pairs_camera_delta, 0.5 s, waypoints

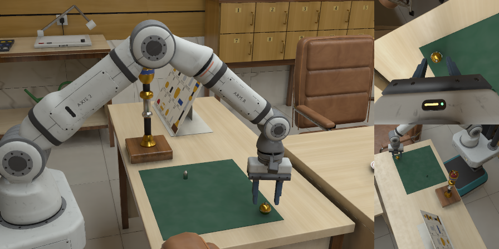R 218 208 1108, -1 93 37, -100 -2 2, 48. Camera 651, 1 -93 -37

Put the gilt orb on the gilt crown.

position x=+0 y=+25 z=+10 grip=-26
